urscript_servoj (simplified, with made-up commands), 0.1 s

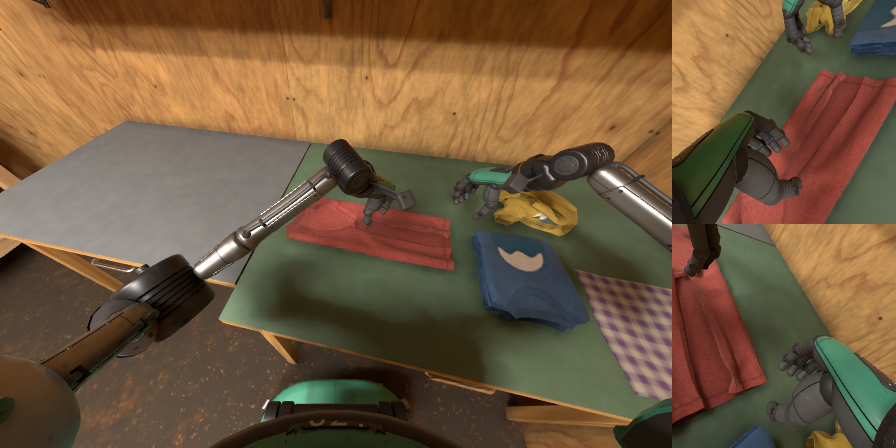R joints 30 64 -21 103 70 -62 -3, 527 -330 890, 0 1 -100, 91 40 0, 44, tips 15 17 124, 21 76 126, 4 76 125, -13 76 122, -28 79 109. L joints 53 10 -54 96 32 -79 20, 499 -96 889, 0 0 -100, -76 65 0, 43, tips 15 -18 124, 21 -76 126, 4 -76 125, -13 -77 122, -27 -79 109. Torso joints 245. Base. Head 0 43. Camera 136 0 1293, 64 0 -77, 0 -100 0
right: servoj([0.5228, 1.1212, -0.3743, 1.7979, 1.2174, -1.0734, -0.0519])
right: rq_move(139)
right: set_thumb([0.015, 0.017, 0.124])
right: set_index([0.021, 0.076, 0.126])
right: set_middle([0.004, 0.076, 0.125])
right: set_ring([-0.013, 0.076, 0.122])
right: set_little([-0.028, 0.079, 0.109])
left: servoj([0.9212, 0.1681, -0.9402, 1.6835, 0.5540, -1.3815, 0.3476])
left: rq_move(140)
left: set_thumb([0.015, -0.018, 0.124])
left: set_index([0.021, -0.076, 0.126])
left: set_middle([0.004, -0.076, 0.125])
left: set_ring([-0.013, -0.077, 0.122])
left: set_little([-0.027, -0.079, 0.109])
set_torso([0.245])
set_base([0.000, 0.000, 0.0000])
set_head([-0.0014, 0.7493])

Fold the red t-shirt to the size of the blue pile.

right: servoj([0.5623, 1.0839, -0.3957, 1.7569, 1.2367, -1.0912, -0.1273])
right: set_ring([-0.012, 0.076, 0.122])
left: servoj([0.9231, 0.1074, -0.9821, 1.6621, 0.5526, -1.3708, 0.3255])
left: set_thumb([0.015, -0.017, 0.124])
left: set_index([0.021, -0.076, 0.125])
set_base([0.000, 0.000, 0.0005])
set_head([-0.0034, 0.7497])
